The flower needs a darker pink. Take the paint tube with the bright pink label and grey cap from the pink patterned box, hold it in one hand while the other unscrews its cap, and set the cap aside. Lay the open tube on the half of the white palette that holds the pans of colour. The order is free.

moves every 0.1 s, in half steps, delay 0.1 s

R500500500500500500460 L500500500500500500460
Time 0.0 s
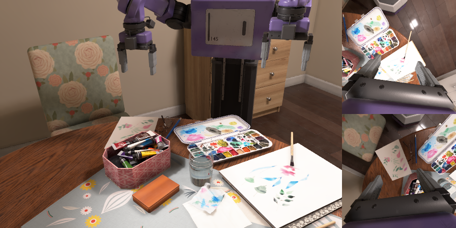C527 R469580485500600500594500466094e450518566 L575568448500600500594500466094e611491521

R502504492498512498460 L496504500500512506460
R506510480496532494460 L492508498498530514460
R512518460494558490469 L486516496498556526466
R516524444492582486500 L482522496498578536500
R518530432492596482500 L478528496496594542500
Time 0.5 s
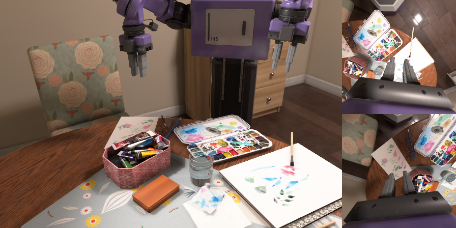C527 R470582480504600497584495445023e450519564 L573570448490600500584509446024e616491519

R518534428490602478500 L476528496490598546500
R518534428492604476500 L474528498484598548500
R516532430494606474500 L474526498480596550500
R518530428496604472500 L476524498474594552500
R518532428496604470500 L478524496468592556500
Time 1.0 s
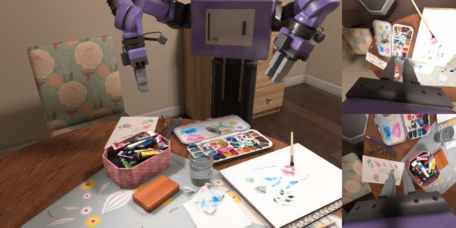C527 R474589465513598485519483403023e452526556 L568576447459591510519520404024e637502507

R518532426498602466500 L478524496462588558500
R516532428500602462500 L478524498456584560500
R516530428502600460500 L478522498450578562500
R516530428506600458500 L478522496446572564500
R518530428508598456500 L480520496442568564500
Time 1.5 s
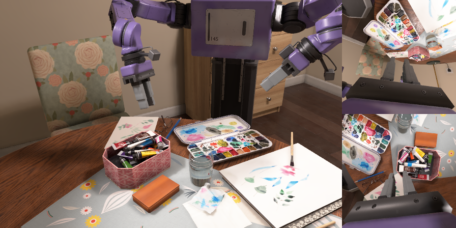C527 R478596449523593472442490419023e455535548 L563582447433571520455482413024e652522498

R518530428508598452500 L480522496438564566500
R516528434506588456500 L482518498442556562500
R510524446506572464500 L486516498450546554500
R508516462504550474500 L490510500464532538500
R504508476502532484500 L494506500478518524500
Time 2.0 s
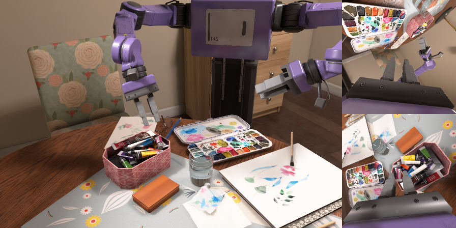C527 R482603435529587461406519472023e461543540 L559586446416547529445429456024e657540493

R502502488500516492500 L496502502490508512500
L498500502
hold
hold
R506516498500502500500
R512530494
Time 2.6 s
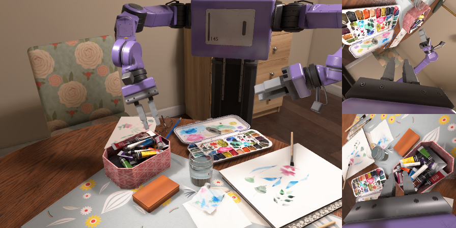C527 R482603433530586458405524482023e462545539 L558586446415542531449422464024e657544492

R518546492500504500500
R520552490500504500500
R516546492
R512538494
R508526496
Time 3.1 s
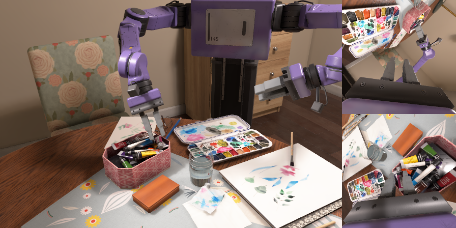C527 R486612431529586458404524484023e464550537 L558586446415542531449422464024e657544492

R504518498
R502508498
hold
hold
hold
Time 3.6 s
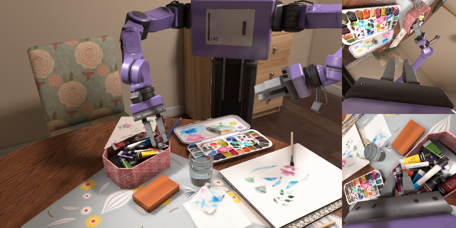C527 R487616430529586457404524484023e466552536 L558586446415542531449422464024e657544492

R500500502500500500497
hold
R500500500500500500497
R500500500
R500500500500500500497
hold
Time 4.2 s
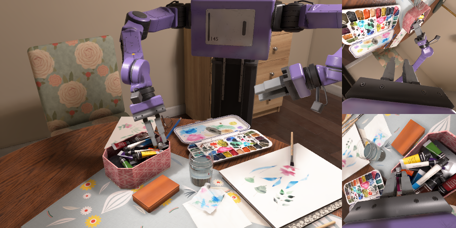C527 R487616430529586457404524484018e466552536 L558586446415542531449422464024e657544492

R500496500 L498500502498502500500
R500486500 L496502502494504502500
R506468504e498472502 L492504504490506504500
R518442508e494454508 L488506504486506504500
R540432516496488498500e486456514 L486506506484508506500
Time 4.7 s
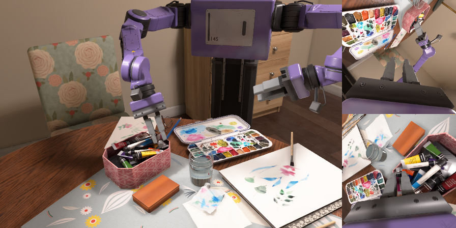C527 R487613430529586457404524484017e465550536 L557587446415542531449420468024e656544492

R568436528492470494500 L486506506482508506500
R592454539488450490500 L484506506482508506500
R610468547484434486500 L484508506482508506500
R620478551482424484500 L484508506484508506500
R624482555480420482500 L486508506484508508500
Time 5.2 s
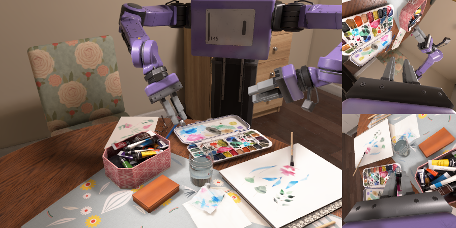C527 R505602438546580462415527454017e461545539 L554589447415543531451415482024e655545491

R624482557480418482500 L484506506484508508500
R624482559478418482500 L484506506482508506500
R612482555480426484500 L486506506484508506500
R594486547484438486500 L488506504486508504500
R566490532490454488500 L492504504490506504500
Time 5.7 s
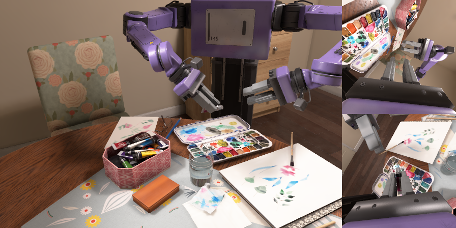C527 R531598450571569486460524412017e464551537 L551590449415542531454411496024e654546491

R540494520494472492500 L496502502
R520498510496486496500 L498502502
hold
R502498502500498500500
hold
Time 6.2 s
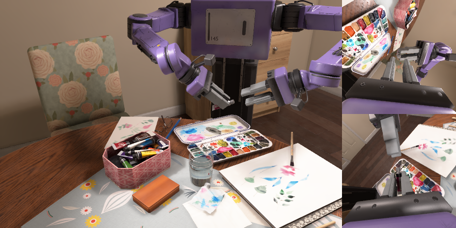C527 R538597453575566496476522405017e468553534 L550591449415542531456410500024e653547490

hold
R500500500
L496500502496500500500
L488504504494504502500
L480510506490506502500
L470516510488508502500
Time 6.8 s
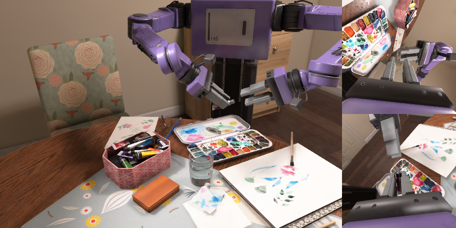C527 R538597453575566497477522405017e469553534 L549591449415543531456410502024e653547490

L468518512488506502500
L470516512492504502500
L476512510496502502500
L482508506
L488506504
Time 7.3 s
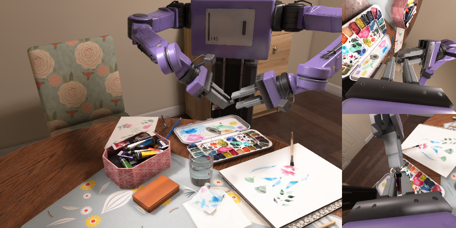C527 R538597453575566497477522405017e469553534 L543594451416543532457410510024e649548488

hold
hold
hold
L500500500500500500497
hold
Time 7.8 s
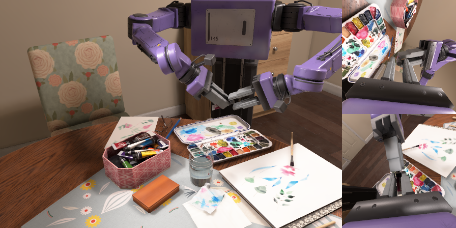C527 R538597453575566497477522405017e468553534 L541595452416543532458410510024e648548488

L500500500500500500497
hold
L500498502500500500497
hold
L500500500500500500497
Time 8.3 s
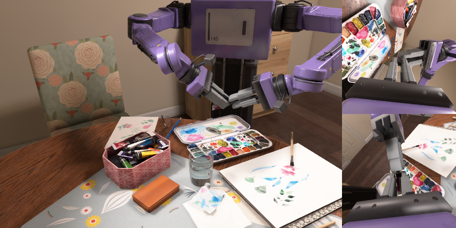C527 R538597453575566497477522405017e468553534 L541595452416543532458410510015e648548488

hold
L500500500500500500497
hold
L500500500506496498500
L500500500538480484500
L500500500576462470500
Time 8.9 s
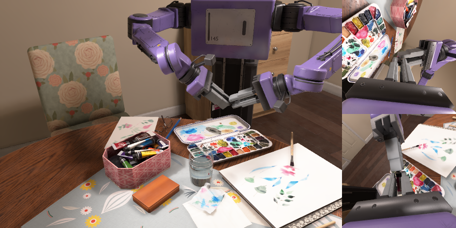C527 R538597453575566497477522405017e468553534 L541595452416543532457410509012e648548488

L500500500602448461500
L500500500612442457500
L500500500614440457500
L500500500614440457500
L500500500614442457500
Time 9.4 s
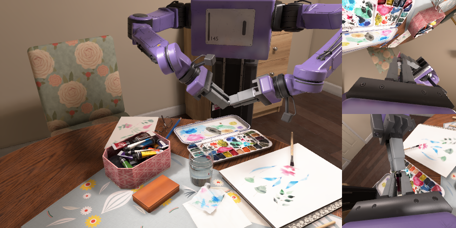C527 R538597453575566497477522405017e469553534 L541595452416543532447444436012e646542488

L500498500614442457500
L500498500614442457500
L500498500614440457500
L500500500614440457500
L500500500614440457500
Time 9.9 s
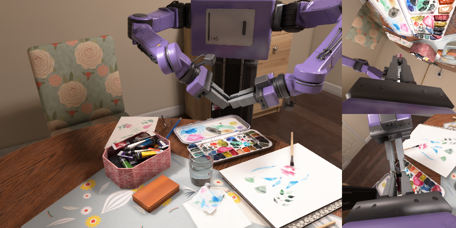C527 R538597453575566497477522405017e469553534 L541595452416543532482533407012e642535488

L500500500614442457500
L500500500614442457500
L500500500616442457500
L500500500614440457500
L500500500614440457500
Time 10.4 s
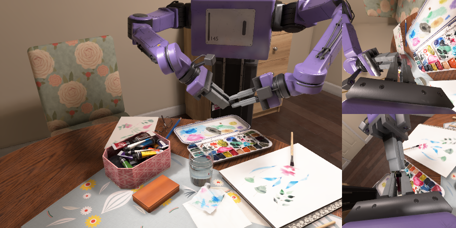C527 R538597453575566497477522405017e469553534 L541595452416543532535589470012e637529488

L500498500614440457500
L500498500614440457500
L500500500614440457500
L500500500614440457500e470480506
L500500500616440457500
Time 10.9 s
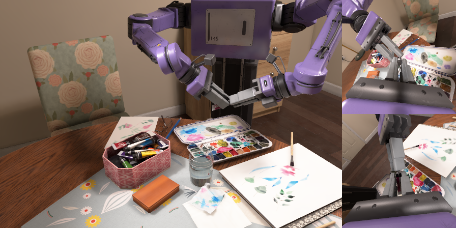C527 R538597453575566497477522405017e469553534 L541595452416544531553557563012e631524489

L500498500614440457500
L500498500614440457500
L500500500614440457500
L500500500614440459500
L500500498614440459500e476490504
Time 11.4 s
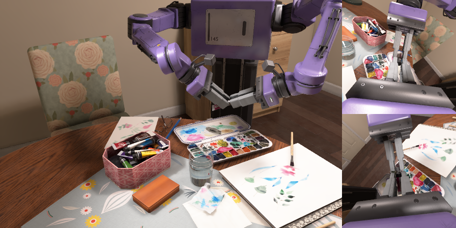C527 R538597453575566497476522405017e468553534 L541595452416544532518468593012e626521490

L500500498608444459500
L500500500576460470500
L500500500
L502500500512494496500
hold
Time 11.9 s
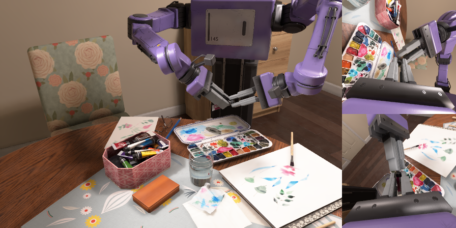C527 R538597453575566496476522405017e469553534 L541595452416544532476417551012e622519491

hold
L500500500500500500508
hold
hold
hold
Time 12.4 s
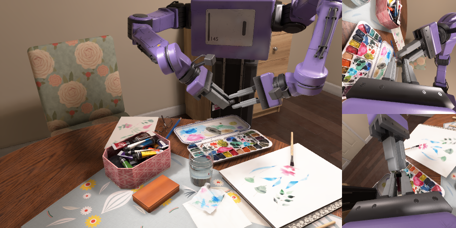C527 R538597453575566497477522405017e468553534 L542595452416543532476417550020e622519491

L500500500492502502500
L500500500460520514500
L500500500424540530500
L500500500398554539500
L500500500388558543500e518508496
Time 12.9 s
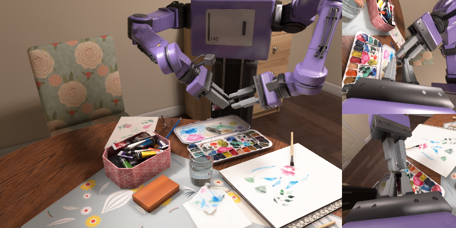C527 R538597453575566497477522405017e468553534 L542595452416543532493433574020e623520491

L500498500386558543500
L500498502384558543500
L500500500384558543500
L500500500384560543500
L500500500386560543500
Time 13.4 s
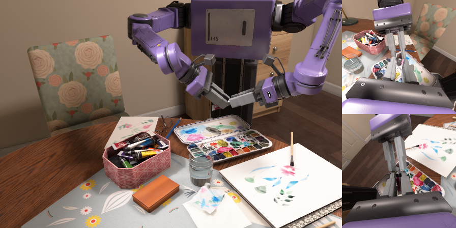C527 R538597453575566497477522405017e468553534 L542595452416544531542518589020e628522490

L500498500386560543500e520516496
L500498500386560543500
L500500500384560543500
L500500500384560543500
L500500500386558543500
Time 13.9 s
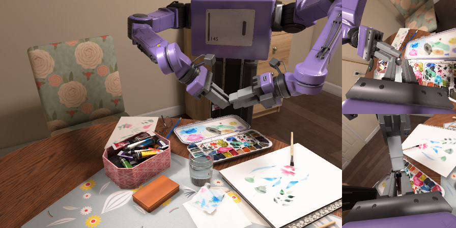C527 R538597453575566497477522405017e468553534 L541595452416543532550585516020e633526489

L500500500386558543500
L500500502386560543500
L500500500384560543500
L502498500384560543500
L502500500386558543500
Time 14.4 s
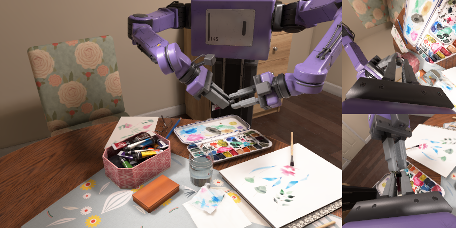C527 R538597453575566497477522405017e468553534 L541595452416543532507568427020e639532488

L500498500392556541500
L500500500424538530500
hold
L500500500488506504500
hold
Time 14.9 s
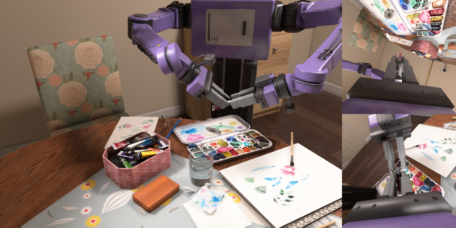C527 R538597453575566497477522405017e468553534 L542595452415543532471513405020e643537488

hold
L500500502500500500497
hold
L500500502500500500497
hold
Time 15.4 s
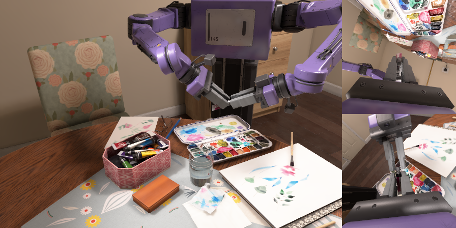C527 R538597453575566497477522405017e468553534 L542595452416543532471512405014e643537488

L500500500502500500497
hold
L500500500500500500497
hold
L500498500506496498500
L500498500538480484500
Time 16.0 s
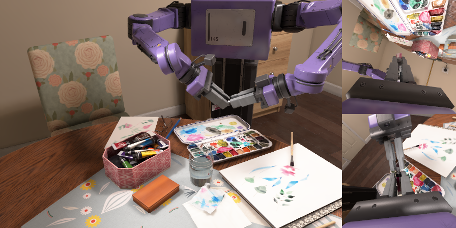C527 R538597453575566497477522405017e468553534 L542595452416543532471513405012e643537488

L500500500576460470500e480470502
L500500500602446461500
L500500500612442459500
L500498500614440457500
L500498500616440457500
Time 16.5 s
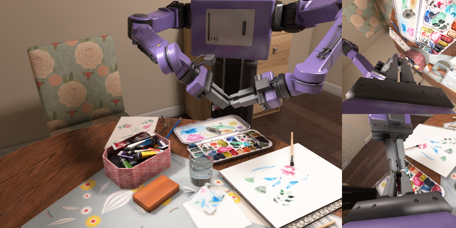C527 R538597453575566497477522405017e469553534 L542595452416543532504564423012e640532488

L500500500616440457500
L500500500614442457500
L500500498614442457500
L500500498614440457500
L500500500614440457500
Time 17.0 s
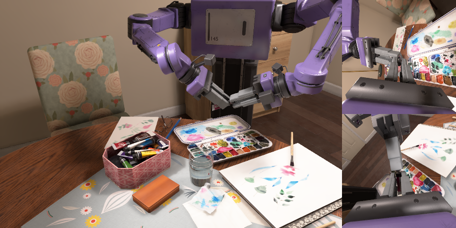C527 R538597453575566497476522405017e469553534 L542595452416544532548587509012e634527489

L500500500614440457500
L500500500614440457500
L500500500614440457500
L500500500614440457500e472482506
L500500500616440457500
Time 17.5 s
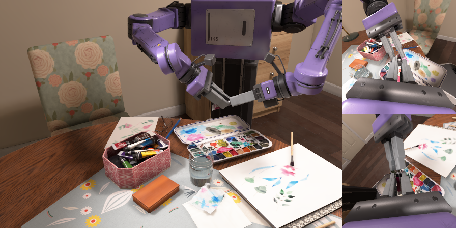C527 R538597453575566497476522405017e469553534 L542595452416544532545524586012e629523490

L500500500616440457500
L500500500614440457500
L500500500614440457500
L502498500608444459500
L504496498576462470500
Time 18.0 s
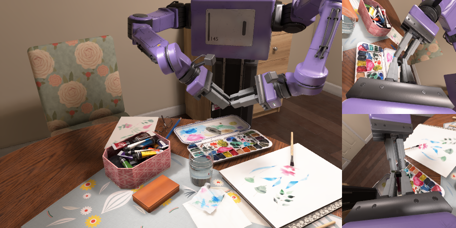C527 R538597453575566497477522405017e469553534 L542595452416543532497437577012e624520491

L508496496538480484500
hold
hold
hold
hold
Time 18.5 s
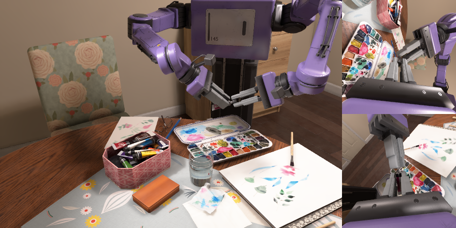C527 R538597453575566497477522405017e468553534 L543594451416544532476417550012e623519491

R496502502 L510494496e500496502
R494504502 L522492494498502498500e502492504
R490508504500500502500 L540504492490506488500
R488514502498500504500 L554524494482514474500
R488530496496502512500 L564548500470522458500
R488548490496504520500 L570566502464526448500
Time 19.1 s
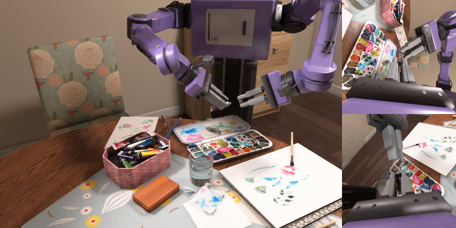C527 R536598454575567496476521405017e468554534 L549595450420550532472421555012e623517493

R490566482494506530500 L574574502460528444500
R492578476492506538500 L578574500458530442500
R494582474490506540500 L578574498458530442500
R494578476490506538500 L578572498458530442500
R492570480492506532500 L576570496458528442500
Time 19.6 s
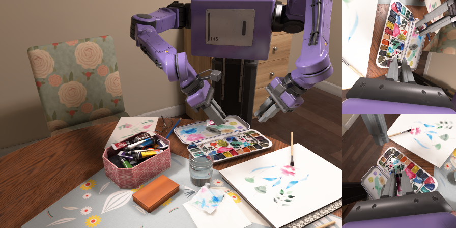C527 R535612450558581490470511405017e472553532 L565611450455585525461455581012e609510498

R494562484494504526500 L574566496460528444500
R496552488496504518500 L564562496464524452500
R498542492496502512500 L550560498472520462500
R498534496 L532558498482512476500
R500528498 L516554500490506486500
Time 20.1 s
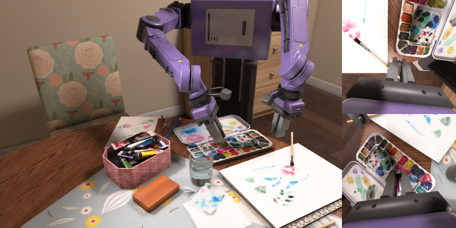C527 R533626446542590485465501406017e478555529 L580625450494600504469494595012e592510505

R500524500 L506542500
R500518500 L502532500
L500516500
hold
hold
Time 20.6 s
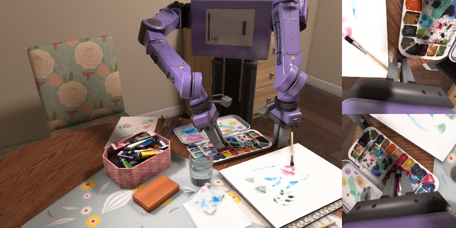C527 R533631446541590485466500406017e479558529 L582634449500600500471500596012e588515503

hold
R500500500500500500510 L500500500500500500506
hold
hold
hold
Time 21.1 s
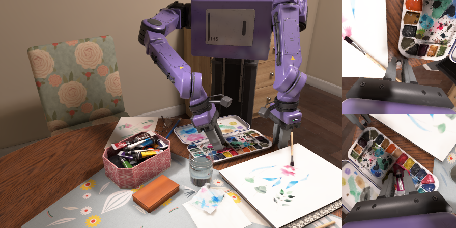C527 R533631446541590484466499406027e480558529 L582634449500600500471500596018e587515503

R500492502 L500492500
R500478502e498480498 L500480500
R498454502 L500460500
R492428502 L500438502
R486406504 L500418502e518452532
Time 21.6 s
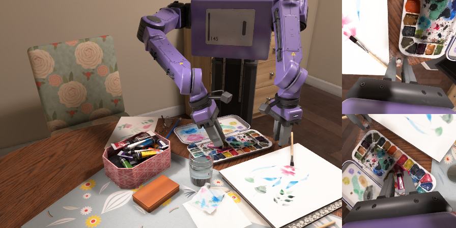C527 R533626446541590484465499406027e479555529 L582630449500600500471500596018e588513505

R482392508 L500404502e522446540
R482396508 L500406500
R486416508 L500424500
R490446504 L500450500
R496474502 L500474500
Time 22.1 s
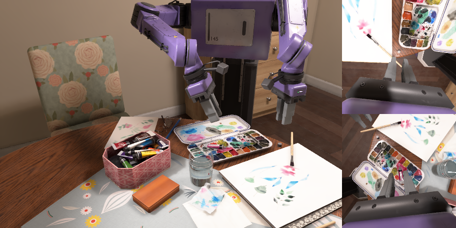C527 R530605447541590484465499406027e474544532 L582611450500600500471500596018e591503513

hold
R500498500
hold
hold
hold
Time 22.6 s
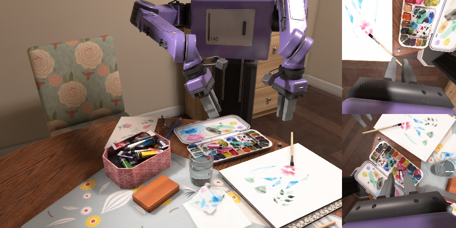C527 R529603448541590485465500406027e474542532 L582609449500600500471500596018e592501514

hold
hold
hold
hold
hold
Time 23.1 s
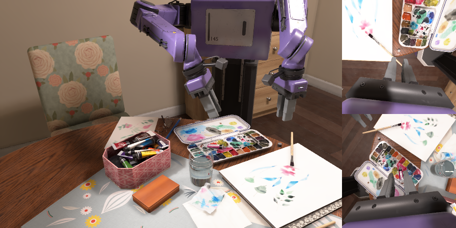C527 R529603448541590484465500406027e474542532 L582609449500600500471500596018e592501514

done
